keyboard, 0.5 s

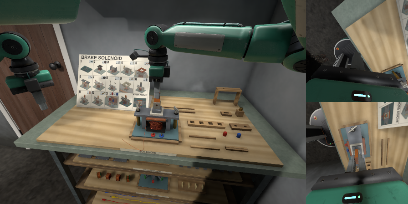R 17 254 495, 0 100 0, 13 0 99, 10. L -401 270 432, 0 100 1, 75 -1 66, 0. Base. Camera 448, 0 50 86, 100 0 0

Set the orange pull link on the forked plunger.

R> f8 z15
